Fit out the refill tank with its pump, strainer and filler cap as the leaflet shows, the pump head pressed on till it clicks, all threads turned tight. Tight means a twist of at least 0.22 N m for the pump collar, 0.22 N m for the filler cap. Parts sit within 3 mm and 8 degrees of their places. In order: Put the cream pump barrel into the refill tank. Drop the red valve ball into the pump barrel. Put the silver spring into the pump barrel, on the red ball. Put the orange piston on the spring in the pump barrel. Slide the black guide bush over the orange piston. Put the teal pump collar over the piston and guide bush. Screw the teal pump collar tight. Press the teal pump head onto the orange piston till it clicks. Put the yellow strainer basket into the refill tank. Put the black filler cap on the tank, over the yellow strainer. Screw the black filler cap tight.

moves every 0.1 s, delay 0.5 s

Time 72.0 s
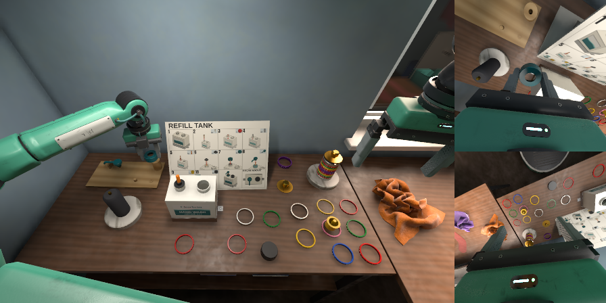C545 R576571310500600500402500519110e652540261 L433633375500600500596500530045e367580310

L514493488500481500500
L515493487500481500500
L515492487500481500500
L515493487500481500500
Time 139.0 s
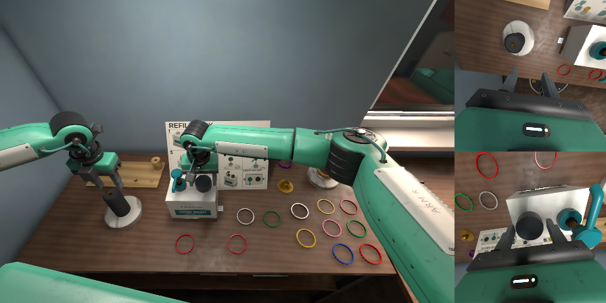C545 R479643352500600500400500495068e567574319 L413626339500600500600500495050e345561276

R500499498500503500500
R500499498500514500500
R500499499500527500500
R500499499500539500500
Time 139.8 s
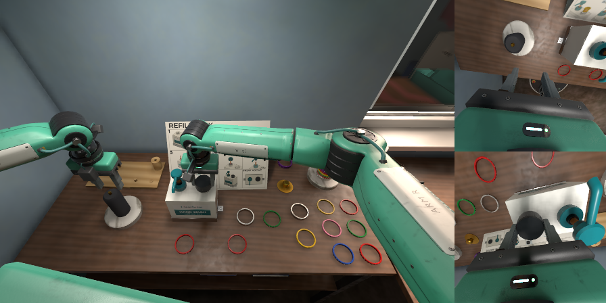C545 R479643352500600500401500516055e566574319 L413626339500600500600500495050e345561276

R500499499501554501500
R500499499501553500500
R499499499500553500500e498511497
R499499499501554501500
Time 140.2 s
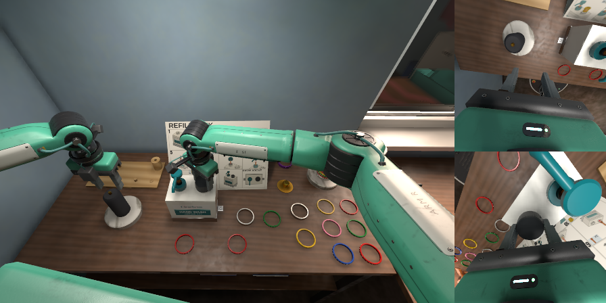C545 R479644352501600500439500579055e566576319 L413626339500600500600500495050e345561276

R499499499501554501500
R500499499501553500500
R500499499501553500500
R500499499501554500500
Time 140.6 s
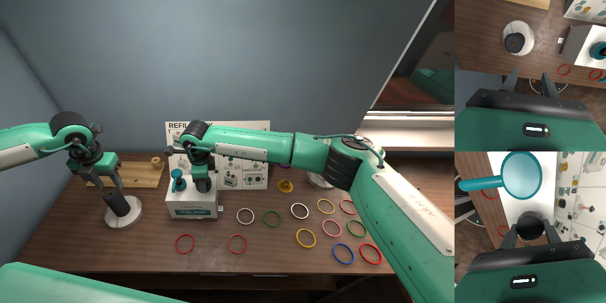C545 R479644352501600499513500599055e566579318 L413626339500600500600500495050e345561276

R500499500501554500500
R500499500501554500500
R500499500501554500500
R500499500501553500500
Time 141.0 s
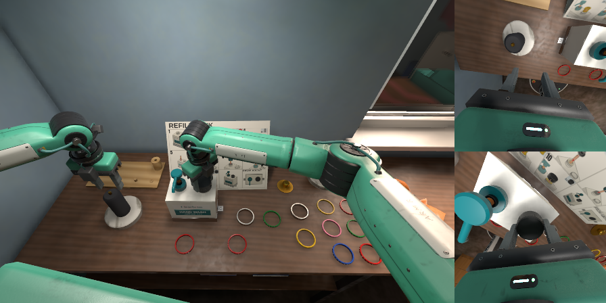C545 R479644352501600499580500560055e566583317 L413626339500600500600500495050e345561276

R500499500501553500500e496513496
R500500500501554500500
R501500499501554500500
R501500499501553499500
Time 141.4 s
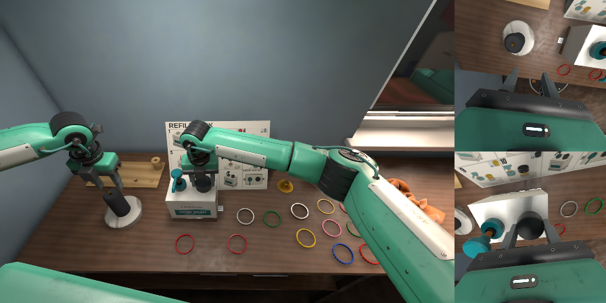C545 R479644352500600499599500484055e566587317 L413626339500600500600500495050e345561276

R501500499501551499500
R501500499501541500500
R501500499501529500514
R501500499501515500500
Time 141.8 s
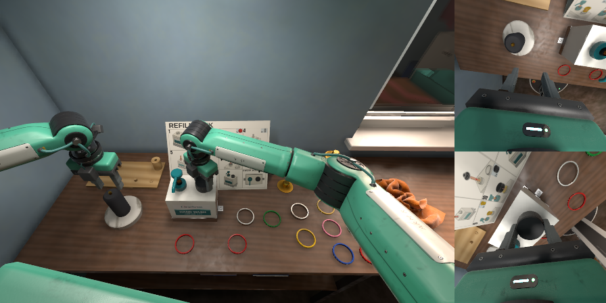C545 R479644352500600499557500418055e565592315 L413626339500600500600500495050e345561276

hold
hold
R501498499500498501500
R501498499500487501500
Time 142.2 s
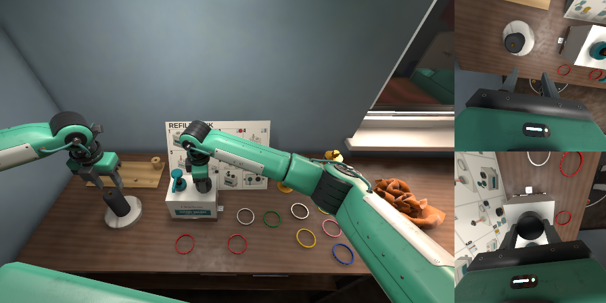C545 R479644352500600499500499400065e564596313 L413626339500600500600500495050e345561276

R501499499500473500500
R501499499500460500500
R501499498500452500500
R501499499500448500500
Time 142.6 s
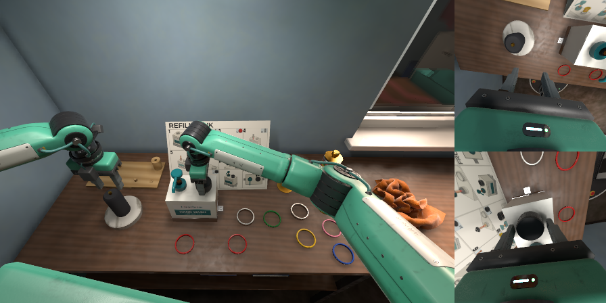C545 R479644352500600500496500400069e565596313 L413626339500600500600500495050e345561276

R500499499500447500500
R500498499500447500500
R501499498500447500500
R501498499500448500500e499493502
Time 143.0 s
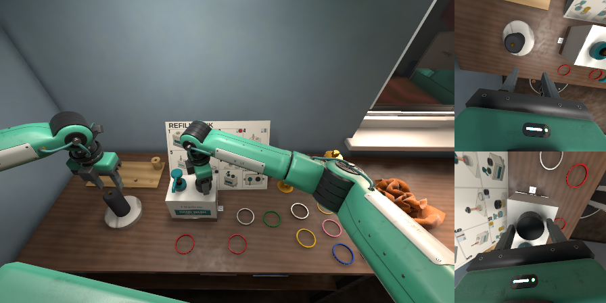C545 R479644352500600500549500413069e566592314 L413626339500600500600500495050e345561276

R501499499500448500500
R501499499500447500500
R501499499500449500500
R500498499500460500500
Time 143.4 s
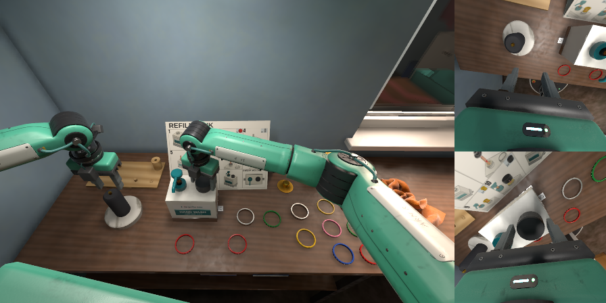C545 R479644352500600500597500475069e566587316 L413626339500600500600500495050e345561276

R501499498500472500500
R501499499500485500500
hold
hold
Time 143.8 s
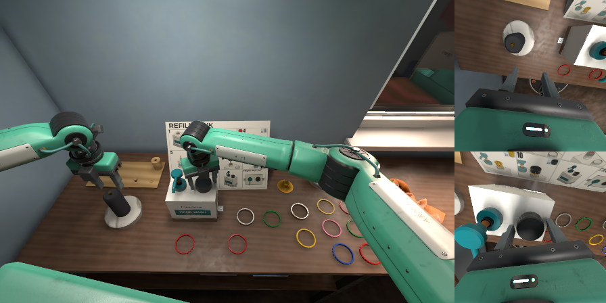C545 R479644352500600500586500550069e566584317 L413626339500600500600500495050e345561276

R501499498500500500482
hold
hold
hold
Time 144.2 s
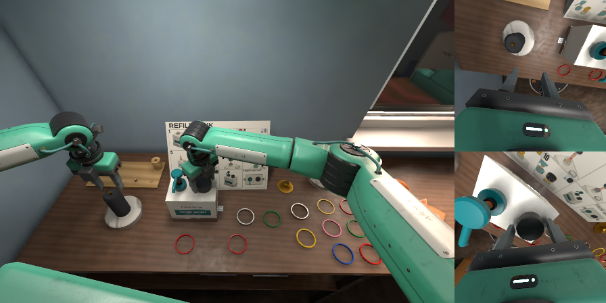C545 R479644352500600500570500571069e566582318 L413626339500600500600500495050e345561276

R501499499500503500500
R501499499500514500500
R501499499500527500500
R501499499500540500500
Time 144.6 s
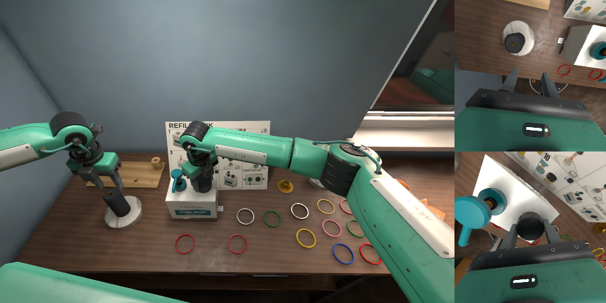C545 R479644352501600500570500572055e566582318 L413626339500600500600500495050e345561276

R500499499501549500500
R500499499501552500500
R500499498501549500500
R500499498501531500500e497510497
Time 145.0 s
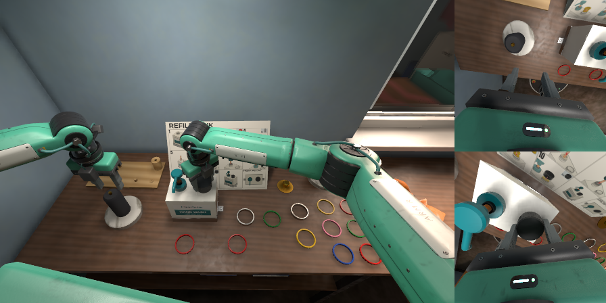C545 R479644352500600500583500555055e566583317 L413626339500600500600500495050e345561276

R500499498500512500500
hold
hold
R500499499500515500500
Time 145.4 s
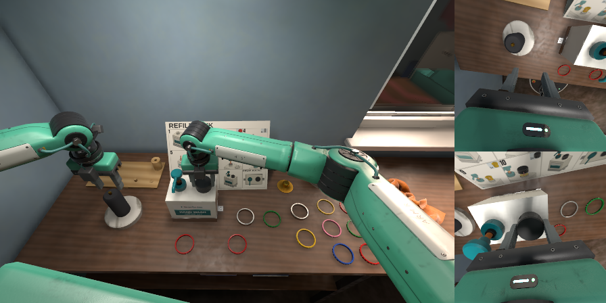C545 R479644352500600500599500485055e566586316 L413626339500600500600500495050e345561276

R500499499500528500500
R500499499500533500500
R500499499501533499500
R500499499501532499500
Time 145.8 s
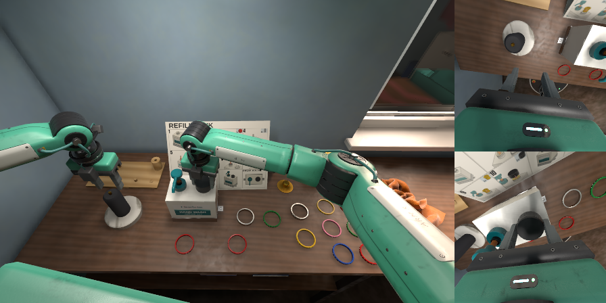C545 R479644352500600500597500476055e566588316 L413626339500600500600500495050e345561276

R500499499500532500505
R500499498500529500504
R500499499500524500500
R501499499500515500500
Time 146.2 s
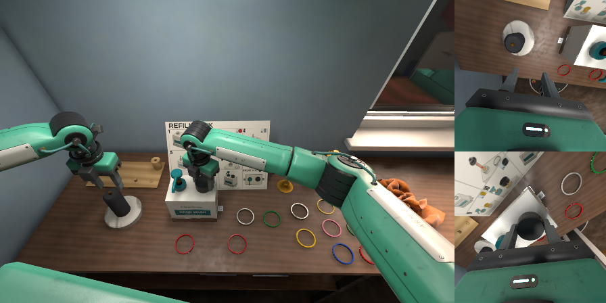C545 R479644352500600500579500438056e566590315 L413626339500600500600500495050e345561276

R501499499500507500500
hold
hold
hold
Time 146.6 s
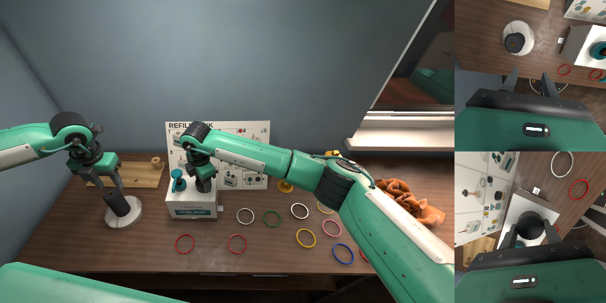C545 R479644352500600500548500412056e565593314 L413626339500600500600500495050e345561276

hold
R501499499500502500513
hold
hold
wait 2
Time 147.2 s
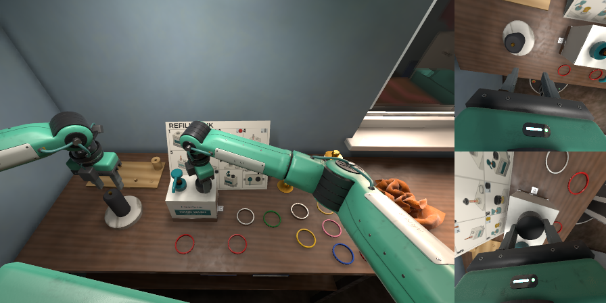C545 R479644352500600500544500410055e565593314 L413626339500600500600500495050e345561276

hold
R501494499
R501487499
R503476498
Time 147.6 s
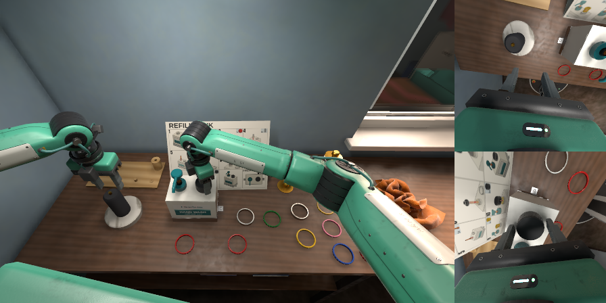C545 R479644352500600500543500410068e565593314 L413626339500600500600500495050e345561276

R508467497500500500522
R517461496
R524460494
R527464494e525475505
R525470494e524474504
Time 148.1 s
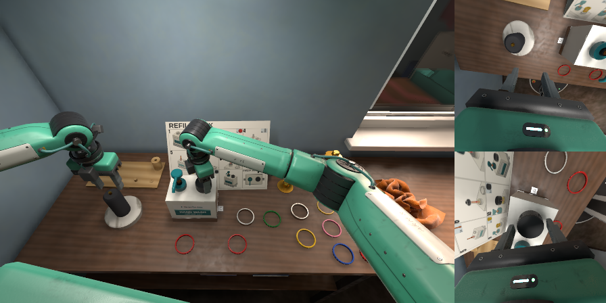C545 R479641352500600500543500410068e566591315 L413626339500600500600500495050e345561276

R518479496e518480502
R511487497e510487501
R506494498e504491501
Re501498500
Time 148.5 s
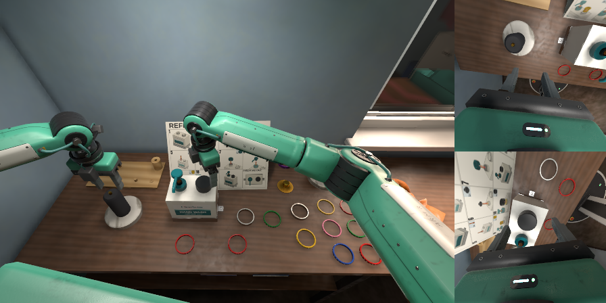C545 R487625350500600500543500410090e575582317 L413626339500600500600500495050e345562276

hold
hold
hold
hold
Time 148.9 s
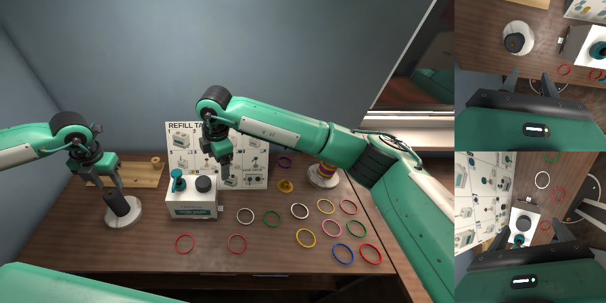C545 R494617349500600500543500410090e581575317 L413626339500600500600500495050e345561276

hold
hold
hold
hold
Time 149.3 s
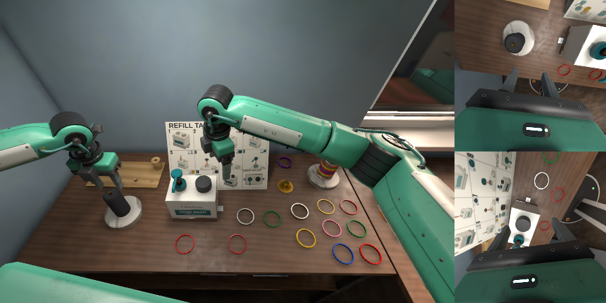C545 R494617349500600500543500410090e581576317 L413626339500600500600500495050e345561276

hold
hold
hold
hold
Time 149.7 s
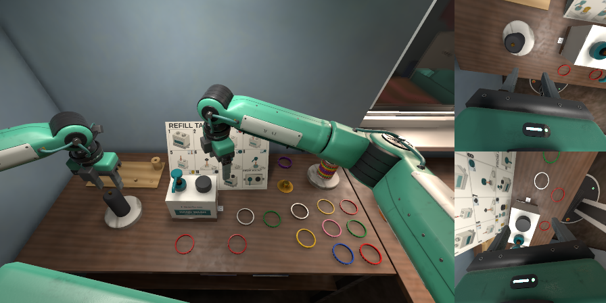C545 R494617349500600500543500410090e581576317 L413626339500600500600500495050e345561276

hold
hold
hold
hold
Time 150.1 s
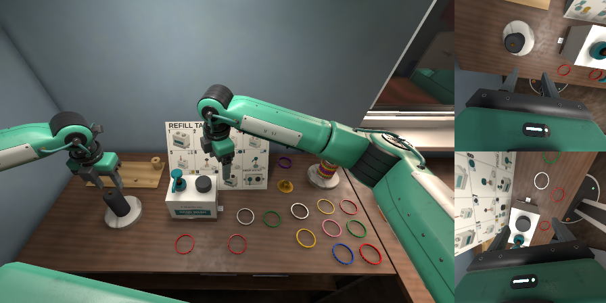C545 R494617349500600500543500410090e581576317 L413626339500600500600500495050e345561276

done
